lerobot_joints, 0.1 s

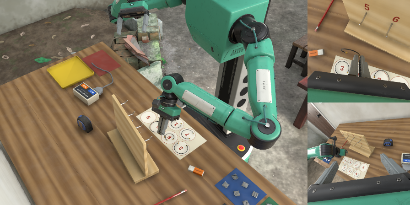R joints 63 34 -34 135 -112 84 48, 483 -55 367, 50 68 -53, 66 -70 -28, 110. L joints 62 55 -69 125 -132 101 -103, 535 289 104, 38 25 -89, 29 -95 -15, 4. Torso joints 601. Camera 923 981 1081, -32 -62 -71, -88 48 -2
{"right_j1.pos": 62.8, "right_j2.pos": 33.9, "right_j3.pos": -33.8, "right_j4.pos": 135.3, "right_j5.pos": -111.7, "right_j6.pos": 84.5, "right_j7.pos": 47.6, "right_grip.pos": 100, "left_j1.pos": 61.6, "left_j2.pos": 54.8, "left_j3.pos": -68.8, "left_j4.pos": 125.5, "left_j5.pos": -132.0, "left_j6.pos": 101.0, "left_j7.pos": -102.6, "left_grip.pos": 4, "t1.pos": 601.0}

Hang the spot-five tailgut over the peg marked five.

{"right_j1.pos": 62.8, "right_j2.pos": 33.9, "right_j3.pos": -33.9, "right_j4.pos": 135.3, "right_j5.pos": -111.7, "right_j6.pos": 84.5, "right_j7.pos": 47.6, "right_grip.pos": 100, "left_j1.pos": 62.0, "left_j2.pos": 54.6, "left_j3.pos": -74.1, "left_j4.pos": 124.7, "left_j5.pos": -142.6, "left_j6.pos": 98.5, "left_j7.pos": -109.9, "left_grip.pos": 4, "t1.pos": 601.0}
